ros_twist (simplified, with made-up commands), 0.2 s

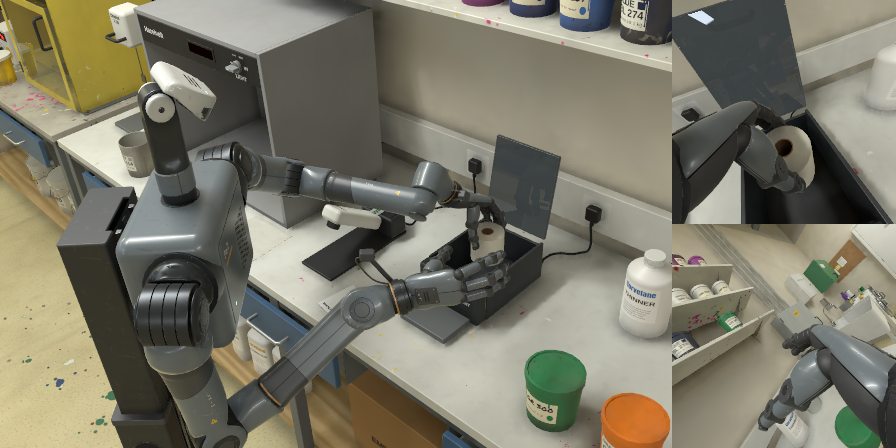R 558 -15 406, 66 75 0, 73 -64 25, 96, tips 17 -13 122, 29 106 124, 6 107 125, -18 107 121. L 638 393 155, 26 -26 -93, -70 -71 0, 73, tips 17 1 124, 27 -88 125, 6 -89 125, -16 -83 121. Camera 441 -1082 1234, -9 82 -57, 99 5 -10

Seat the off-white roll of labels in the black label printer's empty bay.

right_twist: {linear: {x: 0.000, y: 0.000, z: 0.000}, angular: {x: 0.00, y: 0.00, z: 0.00}}
right_gripper: {position: 0.096}
right_thumb: {thumb_x: 0.000, thumb_y: 0.000, thumb_z: 0.000}
right_index: {index_x: 0.000, index_y: 0.000, index_z: 0.000}
right_middle: {middle_x: 0.000, middle_y: 0.000, middle_z: 0.000}
right_ring: {ring_x: 0.000, ring_y: 0.000, ring_z: 0.000}
left_twist: {linear: {x: 0.000, y: 0.006, z: -0.137}, angular: {x: 0.00, y: 0.00, z: 0.00}}
left_gripper: {position: 0.058}
left_thumb: {thumb_x: 0.000, thumb_y: 0.000, thumb_z: 0.000}
left_index: {index_x: 0.000, index_y: 0.000, index_z: 0.000}
left_middle: {middle_x: 0.000, middle_y: 0.000, middle_z: 0.000}
left_ring: {ring_x: 0.000, ring_y: 0.000, ring_z: 0.000}
